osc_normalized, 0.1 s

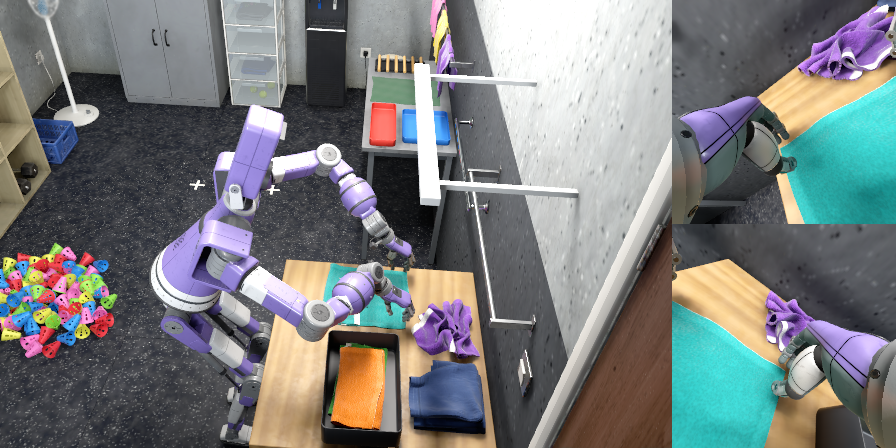R 604 -79 836, 0 0 -100, 100 -8 0, 30, tips 15 24 124, 21 70 125, 4 70 125, -12 70 121. L 622 139 835, 0 0 -100, -100 9 0, 31, tips 15 -24 124, 21 -70 125, 4 -70 125, -12 -70 122. Base. Camera 391 -1412 2391, 0 75 -66, 100 2 2

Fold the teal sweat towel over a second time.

[0.008, 0.002, -0.013, 0.000, 0.000, 0.000, 0.37, 0.000, 0.000, 0.000, 0.000, 0.000, 0.000, 0.000, 0.000, 0.000, 0.000, 0.000, 0.000, 0.004, 0.006, -0.016, 0.000, 0.000, 0.000, 0.35, 0.000, 0.000, 0.000, 0.000, 0.000, 0.000, 0.000, 0.000, 0.000, 0.000, 0.000, 0.000, 0.000, 0.000, 0.000]
